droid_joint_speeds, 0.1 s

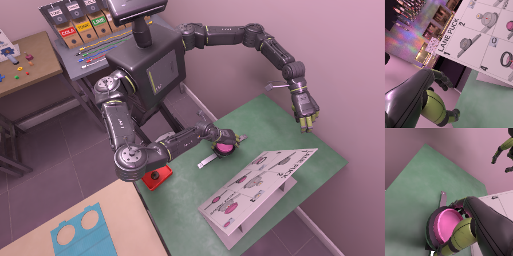R joints 92 30 -111 111 61 -39 38, 434 -1 67, 0 -1 -100, 55 84 -1, 96, tips 14 -9 124, 22 102 125, 4 103 125, -13 100 122, -28 96 107. L joints 85 45 -83 79 85 -37 -20, 668 198 196, 40 -1 -92, -62 73 -28, 50, tips 15 -14 124, 24 -78 125, 6 -79 126, -10 -40 66, -21 -39 59. Torso joints 463. Base. Camera 627 -401 870, -38 39 -83, 78 63 -6

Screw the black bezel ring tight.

[-0.34, -0.26, 0.36, 0.19, -0.79, -1.38, 1.84, 0.14, 0.004, 0.012, -0.005, -0.003, 0.015, -0.003, 0.000, 0.000, 0.000, 0.004, -0.013, 0.003, 0.000, 0.000, 0.000, 0.00, 0.00, 0.00, 0.00, 0.00, 0.00, 0.00, 0.48, 0.000, 0.000, 0.000, 0.000, 0.000, 0.000, 0.000, 0.000, 0.000, 0.000, 0.000, 0.000, 0.000, 0.000, 0.000, 0.000, 0.000, 0.000, 0.00]
